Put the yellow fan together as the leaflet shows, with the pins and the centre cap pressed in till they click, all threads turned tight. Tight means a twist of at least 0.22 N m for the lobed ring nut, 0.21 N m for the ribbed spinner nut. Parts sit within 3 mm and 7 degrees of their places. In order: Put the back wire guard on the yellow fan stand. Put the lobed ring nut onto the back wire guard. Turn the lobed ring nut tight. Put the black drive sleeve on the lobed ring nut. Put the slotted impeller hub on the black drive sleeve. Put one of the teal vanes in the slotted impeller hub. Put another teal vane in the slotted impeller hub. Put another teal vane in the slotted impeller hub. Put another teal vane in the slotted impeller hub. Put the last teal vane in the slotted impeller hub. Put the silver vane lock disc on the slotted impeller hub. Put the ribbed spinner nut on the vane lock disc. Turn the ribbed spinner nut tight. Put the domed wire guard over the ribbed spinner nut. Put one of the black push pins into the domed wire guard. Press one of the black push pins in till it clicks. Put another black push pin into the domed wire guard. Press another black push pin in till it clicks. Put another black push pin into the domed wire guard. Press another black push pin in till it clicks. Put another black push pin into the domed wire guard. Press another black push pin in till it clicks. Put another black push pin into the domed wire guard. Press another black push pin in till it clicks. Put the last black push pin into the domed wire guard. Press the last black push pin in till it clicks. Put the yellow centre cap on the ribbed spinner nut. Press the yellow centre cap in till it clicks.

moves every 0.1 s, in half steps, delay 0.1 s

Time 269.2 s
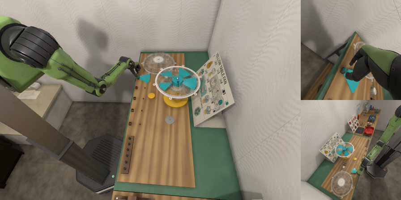C552 R460709476525597495511502599016t515525624i515568626m506544574r490540566e419647389

R500522500
R500520500501502501500
R500514503
R500512500
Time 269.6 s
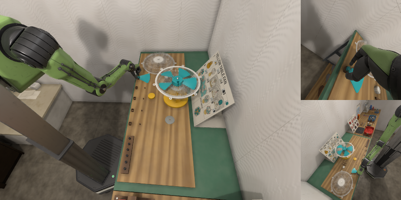C552 R460714476524597496513501599016t515525624i515568626m506544574r490540566e419647390

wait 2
R500500500
hold
Rt500503501i500495500
Rt500504500i500494500
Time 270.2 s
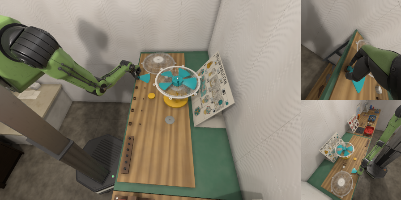C552 R460715476524597496513501599016t515525624i515568626m506544574r490540566e419647390

Rt500505500i500494500
Rt500505500i500494500
Ri501494500
Rt500504500i500499499
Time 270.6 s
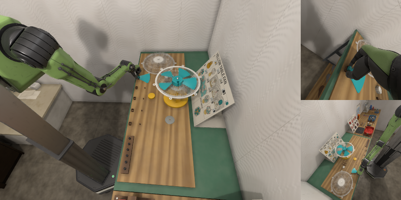C552 R460715476524597496513501599009t515529624i515563626m506544574r490540566e419647390

Rt500505500i500500499
Rt500505500
Rt500503500
Rt501509497i502489497m500500498r500500499
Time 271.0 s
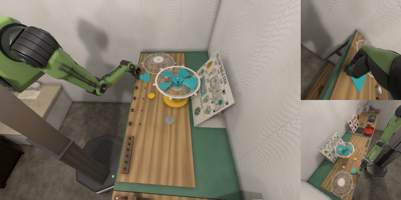C552 R460715476524597496513501599003t515534625i515562625m506544575r490540566e419647390

Rt502518492i504479492m500500497r500500497
Rt503526488i505472487m500500497
Rm500500497r500500497
Rm500500497r500500497
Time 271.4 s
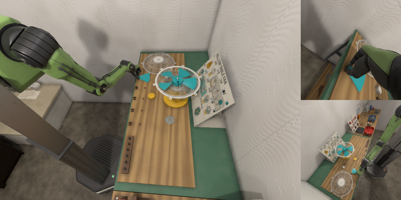C552 R460715476524597496513501599000t515537624i517560625m506544572r490540563e419647390

R500498500m500500497
R500490500m500500497r500500497
R500482500m500500497r500501497
R499476499
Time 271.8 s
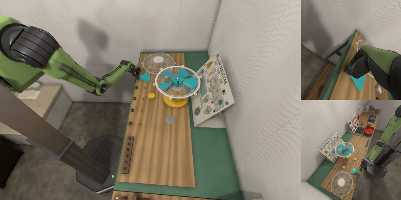C552 R460715476524597496513501599000t515537624i517560625m506544569r490540561e419647390

R499474499t504524489m500500497r500501498
R499472501
R500472503t505524489m500500497r500501498
R500482500
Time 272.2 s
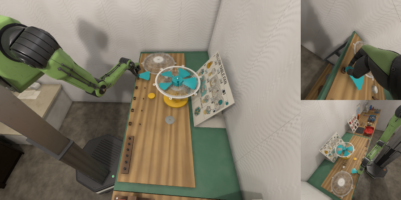C552 R460709476524597496513501599000t514537623i517560625m506544565r490541557e418648389

hold
Rm500501499r500501499
hold
R503498500
R510484499499504501500
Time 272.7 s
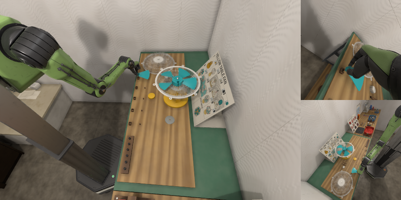C552 R460707476524597496513501599000t515537623i517560625m506545563r490543555e418648388

R517464497497508503500
R528440492494514506500
R537420486493518507500
R543406480493522507500
